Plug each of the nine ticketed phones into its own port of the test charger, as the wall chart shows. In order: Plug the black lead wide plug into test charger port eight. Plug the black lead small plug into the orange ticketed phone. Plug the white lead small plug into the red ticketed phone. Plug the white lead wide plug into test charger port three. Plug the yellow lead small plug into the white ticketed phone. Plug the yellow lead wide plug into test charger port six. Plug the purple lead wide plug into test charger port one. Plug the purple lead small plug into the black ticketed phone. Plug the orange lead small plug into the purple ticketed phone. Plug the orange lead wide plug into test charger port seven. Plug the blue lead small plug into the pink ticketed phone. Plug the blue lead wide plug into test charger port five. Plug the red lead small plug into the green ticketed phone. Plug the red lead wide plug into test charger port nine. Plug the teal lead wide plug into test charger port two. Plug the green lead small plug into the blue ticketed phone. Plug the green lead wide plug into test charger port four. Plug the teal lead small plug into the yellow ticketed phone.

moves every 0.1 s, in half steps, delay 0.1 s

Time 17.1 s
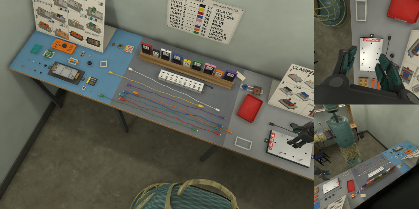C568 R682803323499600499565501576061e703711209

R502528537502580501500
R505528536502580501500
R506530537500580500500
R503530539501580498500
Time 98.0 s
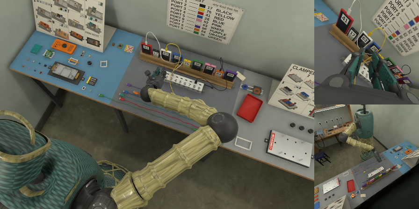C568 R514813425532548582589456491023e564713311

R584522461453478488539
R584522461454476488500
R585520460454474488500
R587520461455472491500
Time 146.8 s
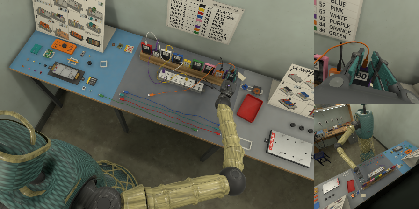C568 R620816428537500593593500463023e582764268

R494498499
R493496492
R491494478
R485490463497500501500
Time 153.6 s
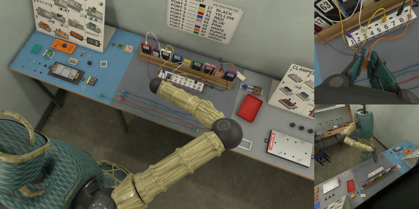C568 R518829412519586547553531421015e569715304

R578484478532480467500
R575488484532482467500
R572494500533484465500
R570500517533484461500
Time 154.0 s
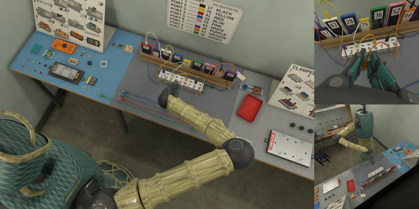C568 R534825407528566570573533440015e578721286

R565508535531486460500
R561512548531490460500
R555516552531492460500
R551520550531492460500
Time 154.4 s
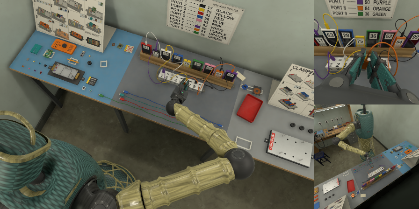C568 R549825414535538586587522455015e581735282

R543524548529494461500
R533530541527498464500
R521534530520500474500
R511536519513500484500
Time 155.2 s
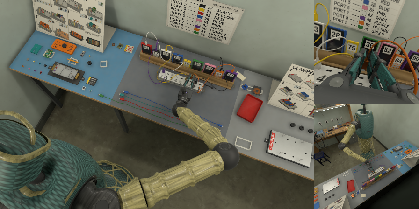C568 R560836427537500593593500463015e576756293

hold
hold
R500500500
hold
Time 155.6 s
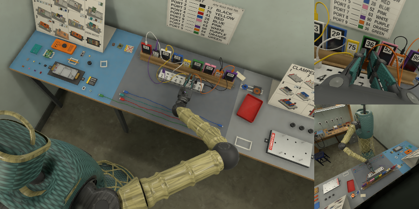C568 R560836428537500593593500463015e575756293

R501500498
hold
hold
hold
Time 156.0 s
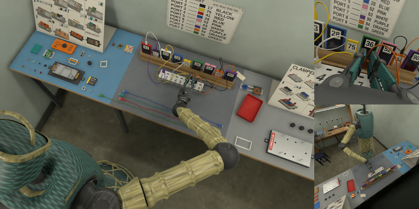C568 R560836427537500593593500463015e576756293

R501508498
R502518496
R502524496
R501524498
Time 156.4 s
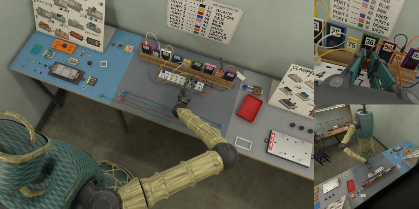C568 R560839427537500593593500463015e575757293

R498518499
R498514499
R499512502498500499500
R498516499
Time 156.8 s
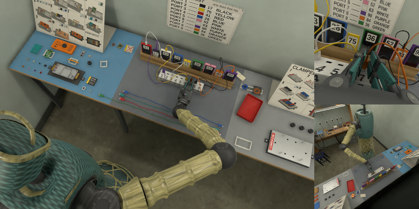C568 R560843427537500593593500463015e574760294

R500520500497500501500
R500524500496500503500
hold
hold
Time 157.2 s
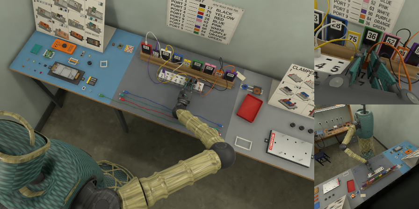C568 R560844427537500593593500463015e574761295

R498508499497500501500
R498502499500500500500
hold
hold
R500500500500500500510
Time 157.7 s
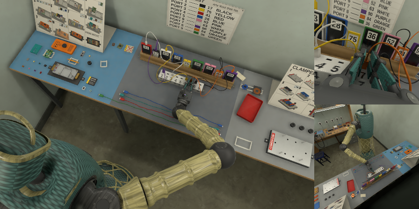C568 R560844427537500593593500463015e574761295

R501500498500500500506
hold
hold
hold
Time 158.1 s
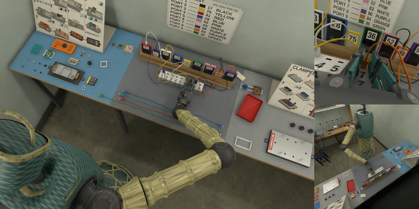C568 R561845427537500593593500463021e574761295

R496498496
R493498487
R489494472498500499500
R486486462496500498500
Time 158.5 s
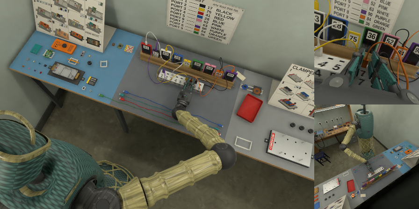C568 R560844425537500593593500463021e574761294

R482476455488498496500
R483466454479498492500
R487458455469496487500e518418469
R490452457460496482500
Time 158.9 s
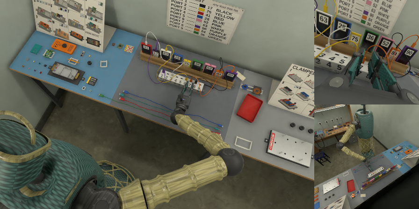C568 R556839414537509593593491464021e578753286

R493450461456492480500
R498458459455490482500
R510464458455488482500
R522474455453486483500
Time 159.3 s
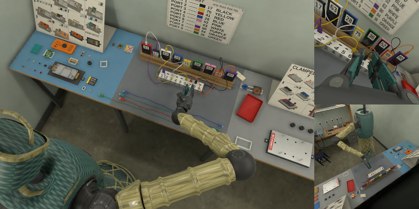C568 R556829405534533588592468477021e581731280

R538488452453486483500
R547498450454482484500e469382505
R554504451453480486500e458380517
R557504448453480488540e449382530
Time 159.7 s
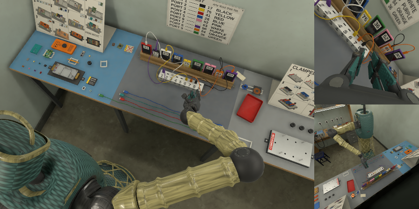C568 R564828394529557577588453502021e578706277

R557504448454478488540e441386547
R557504448456476489540e434396561
R559504449457474492500e428408569
R557504448456472494500e427424575
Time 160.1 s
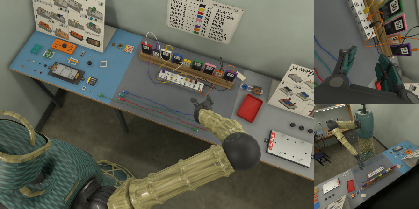C568 R576829382522577560581451533062e567684284

R557504448456470494500
R555506452458470495500
R550510453459470497500
R546516456460468500500
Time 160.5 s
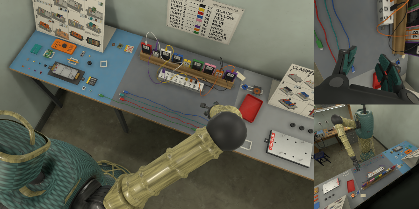C568 R587831372515590541570462561062e555673297

R539526462462468504500
R533536465464468505500
R529536470467468504500
R524532474470472505500
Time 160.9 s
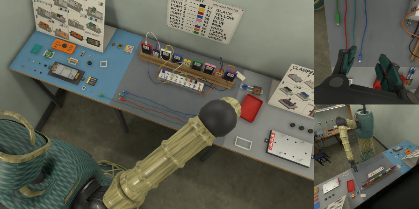C568 R597838362504599514549486586062e550676308

R517524479479480505500
R511514487487488503500
R504506496493494501500
R498500499
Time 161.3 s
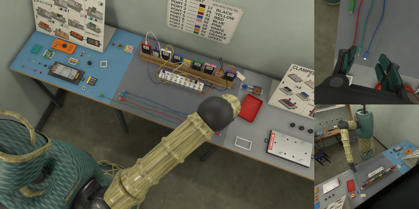C568 R600842358500600500537500593062e550683314

hold
hold
hold
R501500498
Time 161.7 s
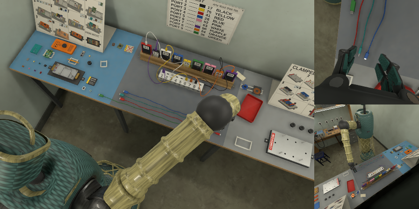C568 R600842358500600500537500593062e550684315

R500504500500500500460
R499512502500502500460
R500524504500504500460
R501536507500504500470
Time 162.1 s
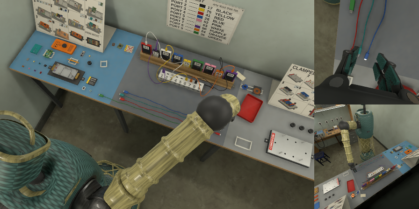C568 R600844358500600500538500592039e550685315

R503542508500506500500
R502544505
R500538504503502499500
R497532501
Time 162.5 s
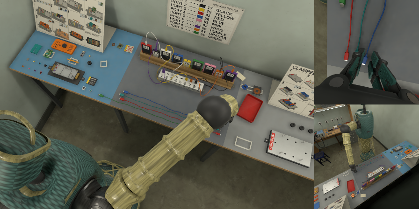C568 R601854360500600499541501591021e552693319

R497524501
R499516502
R499506502
R499508502500500500500
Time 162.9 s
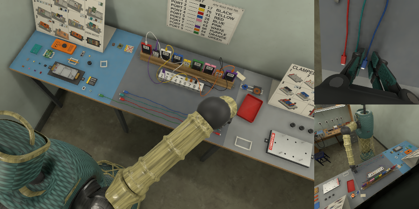C568 R601858360500600500541500591021e553697320

hold
hold
R500506500500500500490
R500504500500500500490
R499504502500500500490
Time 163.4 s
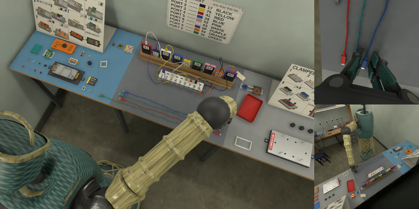C568 R601858360500600500541500591019e553697320

R499502502500500500494
R500502500500500500494
R501502498500500500494
hold
hold
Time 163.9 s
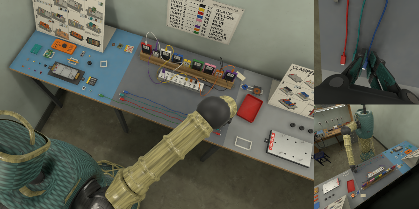C568 R601858360500600500541500591011e553697320

R500494500
R501484498500502500500
R500464500505506498500
R500444500513512497500
R500428500521520495500
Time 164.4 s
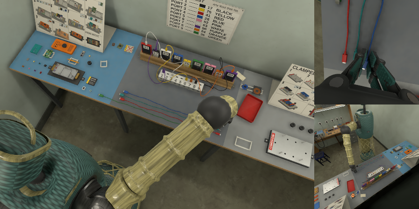C568 R601854360501600502543498590011e552693318

R501420503526526493500
R495420511530530493500
R483422521534532495500
R468426533538532496500
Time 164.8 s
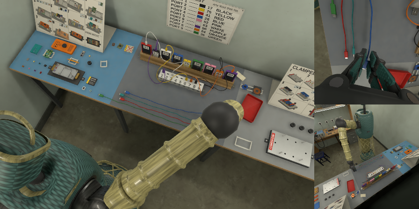C568 R601840360507598517556482581011e553678306

R455430545538532499500
R449434553539532502500
R445436557539530502500
R444436559541528503500e530500421
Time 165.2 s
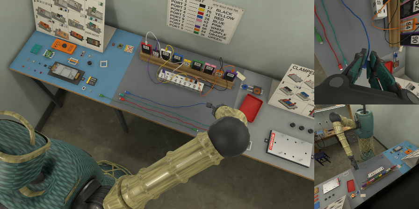C568 R592822370517588544575460552011e555668289

R444436559542526505500e540520419
R454444566543524508500e554546422
R470454574544524511500e564574434
R490466587546522512500e572604446
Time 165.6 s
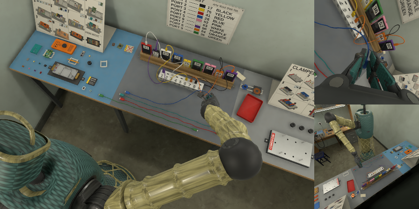C568 R580808384526573564585451521011e562670275

R506476595547520512500e572628462
R517480596547518512500e559624485
R521482593545514513500e538604512
R520486595547512514500e530606524
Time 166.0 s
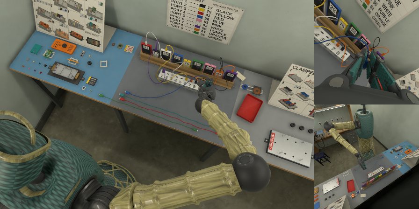C568 R580802404532551580590458491011e575692269

R517488596547512514500
R516494589544510515500
R515500581544506515500
R513510573544504515500
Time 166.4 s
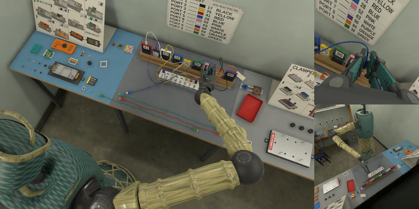C568 R584799424536528589592476470011e580714276

R510524565542504514500
R506534550534502512500
R504540533523500507500
R501534516512500504500e492542525
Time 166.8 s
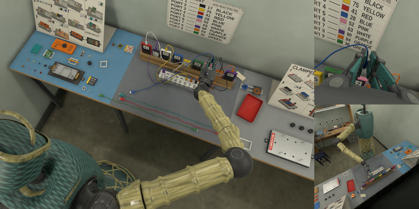C568 R587802439537505593593496463011e580737284

R498526504e495516515
R497514501500500500500
hold
hold
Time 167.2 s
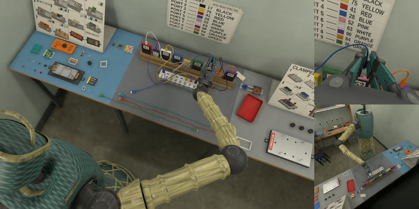C568 R587807441537500593593500463011e579743287

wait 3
R497500501
R498500499
hold
hold
